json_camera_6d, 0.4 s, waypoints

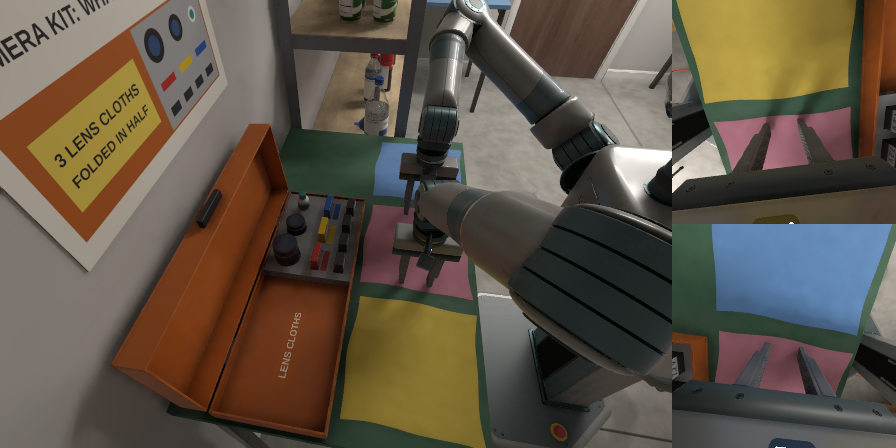R 218 -36 923, 1 66 75, 99 12 -12, 50. L 181 124 788, 2 63 78, -99 -12 12, 50. Base. Camera 1503, -2 -65 -76
{"right": {"position": [0.218, -0.036, 0.923], "rotation": [0.168, -0.738, 0.654, 0.986, 0.116, -0.122], "gripper": 0.050}, "left": {"position": [0.181, 0.124, 0.788], "rotation": [-0.166, 0.771, -0.614, -0.986, -0.116, 0.121], "gripper": 0.050}, "base": [0.000, 0.000, 0.000]}

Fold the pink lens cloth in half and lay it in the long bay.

{"right": {"position": [0.218, -0.034, 0.926], "rotation": [0.168, -0.738, 0.653, 0.986, 0.116, -0.122], "gripper": 0.050}, "left": {"position": [0.181, 0.126, 0.792], "rotation": [-0.166, 0.771, -0.614, -0.986, -0.116, 0.121], "gripper": 0.050}, "base": [0.000, 0.000, 0.000]}
